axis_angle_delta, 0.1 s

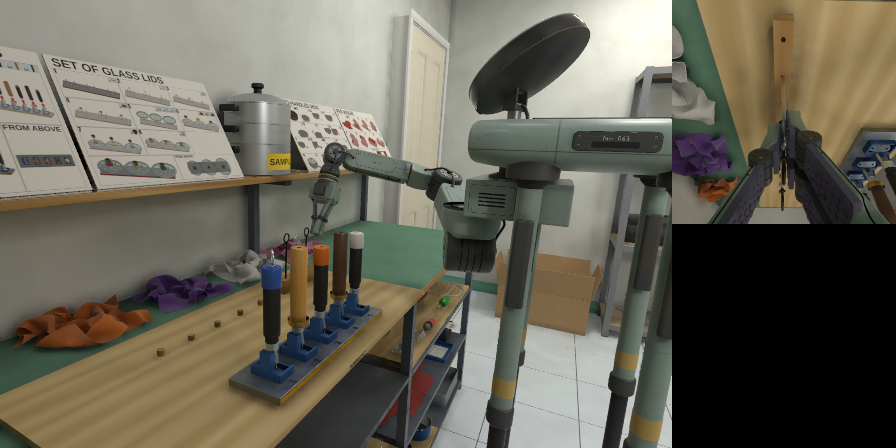R 690 -56 166, -1 42 -91, -100 -2 0, 3. Base. Camera 51 986 427, 47 -86 -19, -87 -48 3

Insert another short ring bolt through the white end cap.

position: -0.1 0.0 3.5; rotation: 0.03 0.27 0.96 0.3; gripper: 0.0
base: 0.0 0.0 0.0
